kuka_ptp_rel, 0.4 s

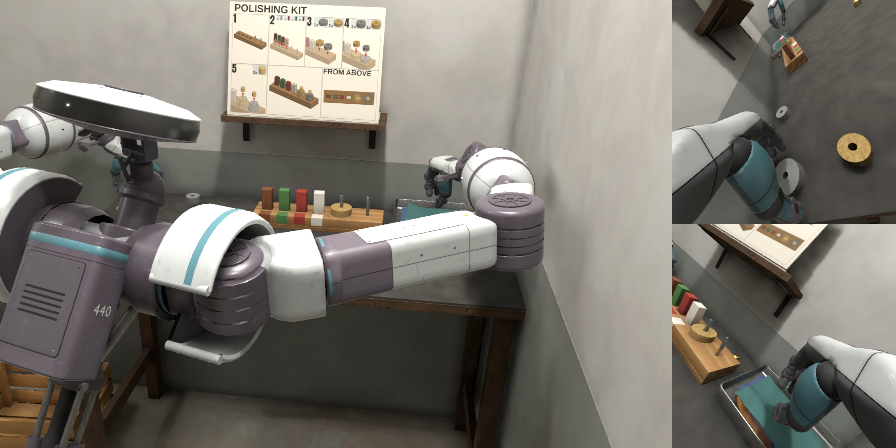R joints -46 126 77 75 125 -30 -37, 972 -331 923, 32 20 -92, 72 58 38, 25, tips 21 35 153, 30 80 155, 5 81 154. L joints 130 65 -99 66 125 -61 -72, 845 574 839, 15 9 -98, -50 87 0, 85, tips 22 -5 153, 30 -110 155, 6 -110 154. Torso joints 276. Base. Camera -619 -655 1582, 84 33 -43, 37 -93 3

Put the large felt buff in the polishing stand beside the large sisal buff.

R: PTP_REL {A1 0.07, A2 -0.03, A3 -0.02, A4 0.07, A5 -0.05, A6 0.01, A7 0.07}
L: PTP_REL {A1 0.17, A2 -0.43, A3 -1.55, A4 -0.72, A5 1.26, A6 0.83, A7 -1.11}
L: GRIP(85.3)
